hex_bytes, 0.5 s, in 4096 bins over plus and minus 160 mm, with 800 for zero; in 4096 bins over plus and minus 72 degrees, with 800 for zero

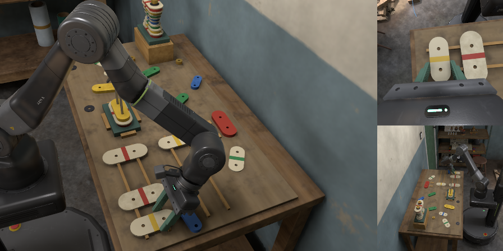R -39 788 527, -48 86 -20, -39 0 92, 51. Camera 823, 3 67 74, 100 -4 0

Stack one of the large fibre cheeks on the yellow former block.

901A1762F7778008DEA88
